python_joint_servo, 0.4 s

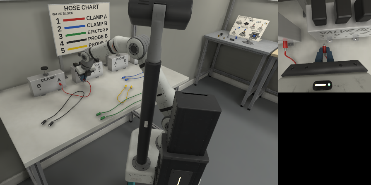R joints -60 32 85 -8 38 17, 415 587 910, 29 33 -90, 75 -66 0, 11. Torso joints 353. Base. Camera -629 168 1513, 84 3 -54, 8 -99 7
arm.servo_j([-1.056, 0.553, 1.486, -0.147, 0.662, 0.296])
arm.gripper.move(0.011)
torso.move(0.353)
base.move(0.000, 0.000, 0.000)

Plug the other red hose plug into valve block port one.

arm.servo_j([-1.050, 0.582, 1.438, -0.127, 0.672, 0.269])
arm.gripper.move(0.000)
